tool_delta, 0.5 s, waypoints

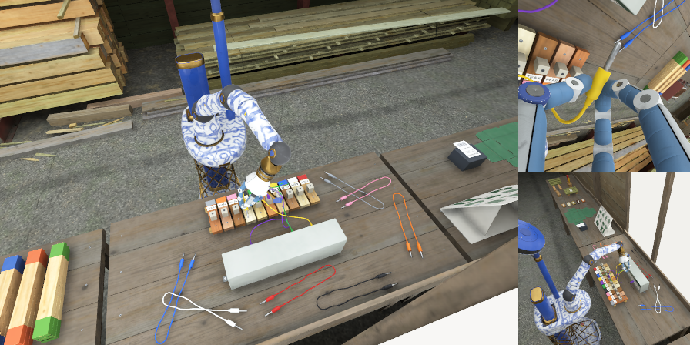R -78 813 525, -50 84 -19, -78 -54 -31, 6, tips 0 -22 146, 5 2 147, -5 2 147. Base. Camera 1092, -2 77 64, 100 3 0

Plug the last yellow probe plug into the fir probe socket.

R535479430465509443511t500518491i475486480m525487480 B500500500
